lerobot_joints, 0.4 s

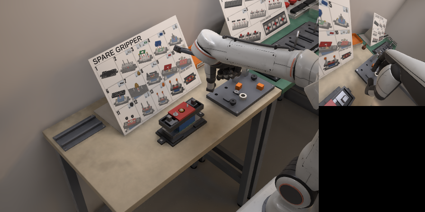R joints -5 -14 116 -66 85 63, 491 -100 127, 3 -5 -100, 32 -95 5, 14, tips 25 42 155, 24 92 156, 9 62 105, -14 57 94, -31 55 85. Torso joints 345. Base. Camera -169 690 942, 58 -46 -67, -65 -76 -4
{"j1.pos": -4.9, "j2.pos": -14.0, "j3.pos": 116.0, "j4.pos": -65.5, "j5.pos": 84.8, "j6.pos": 63.3, "grip.pos": 10, "thumb_x.pos": 24.6, "thumb_y.pos": 41.6, "thumb_z.pos": 155.0, "index_x.pos": 24.4, "index_y.pos": 91.8, "index_z.pos": 156.3, "middle_x.pos": 9.2, "middle_y.pos": 61.9, "middle_z.pos": 105.4, "ring_x.pos": -13.9, "ring_y.pos": 57.0, "ring_z.pos": 94.0, "little_x.pos": -30.6, "little_y.pos": 55.2, "little_z.pos": 84.6, "t1.pos": 344.8, "forward.pos": 0.0, "left.pos": 0.0, "turn_left.pos": 0.0}

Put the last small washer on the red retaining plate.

{"j1.pos": -0.4, "j2.pos": -7.5, "j3.pos": 110.7, "j4.pos": -69.2, "j5.pos": 94.2, "j6.pos": 69.4, "grip.pos": 10, "thumb_x.pos": 24.7, "thumb_y.pos": 41.6, "thumb_z.pos": 155.0, "index_x.pos": 24.0, "index_y.pos": 91.6, "index_z.pos": 156.2, "middle_x.pos": 8.7, "middle_y.pos": 61.7, "middle_z.pos": 105.0, "ring_x.pos": -14.0, "ring_y.pos": 57.1, "ring_z.pos": 94.1, "little_x.pos": -30.0, "little_y.pos": 56.0, "little_z.pos": 83.9, "t1.pos": 344.8, "forward.pos": 0.3, "left.pos": -0.1, "turn_left.pos": 0.0}
